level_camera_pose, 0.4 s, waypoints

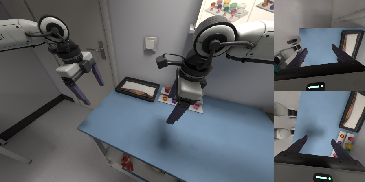R 135 297 255, -4 99 16, 26 -14 96, 108. L -195 296 345, 12 99 11, 26 -14 95, 111. Base. Head 8 40. Camera 478, 0 64 77, 100 0 0
R534574314496599516526486596108 L451574336512599511526486595111 B500500500 E500500

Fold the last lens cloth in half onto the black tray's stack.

done
